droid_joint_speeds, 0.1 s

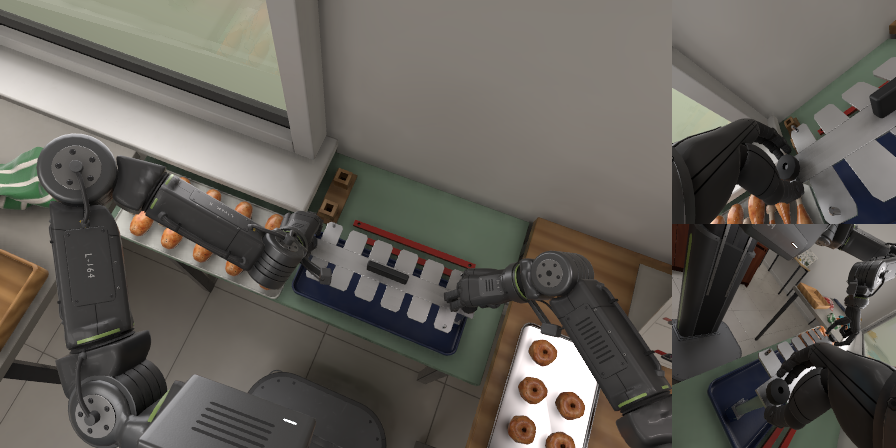R joints 104 60 -114 103 132 -68 -82, 434 -210 928, 1 1 -100, -37 93 1, 37, tips 12 15 104, 20 64 106, 5 63 105, -8 34 55, -18 33 49. L joints 115 37 -122 135 55 -74 113, 432 105 927, -1 -1 -100, -99 -12 1, 36, tips 13 -15 105, 20 -64 106, 6 -63 105, -9 -34 55, -18 -33 50. Torso joints 672. Base. Camera 172 -74 1839, 32 15 -93, 39 -92 -2

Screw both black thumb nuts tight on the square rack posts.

[0.57, -0.74, -0.94, -0.38, 0.42, -0.48, -1.64, 0.55, 0.000, 0.000, 0.000, 0.000, 0.000, 0.000, 0.000, 0.000, 0.000, 0.000, 0.000, 0.000, 0.000, 0.000, 0.000, 0.51, -0.90, -0.47, -0.51, 1.26, 0.06, 1.48, 0.56, 0.000, 0.000, 0.000, 0.000, 0.000, 0.000, 0.000, 0.000, 0.000, 0.000, 0.000, 0.000, 0.000, 0.000, 0.000, 0.006, 0.000, 0.000, 0.00]
